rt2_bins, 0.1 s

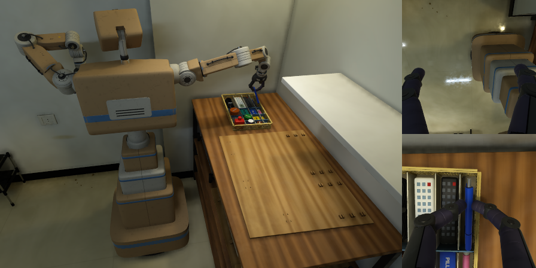R 267 -765 102, 38 -3 -92, -7 -100 0, 6, tips 0 -11 146, 0 11 146. L 306 270 165, 0 0 -100, 0 -100 0, 126, tips 0 75 146, 0 -74 147. Base. Camera -1161 -133 882, 78 -15 -60, -18 -98 1

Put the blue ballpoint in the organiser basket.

0 128 128 122 128 130 127 255 128 128 128 128 128 128 128 128 128 128 128 128 0 128 128 128 128 128 128 128 128 128
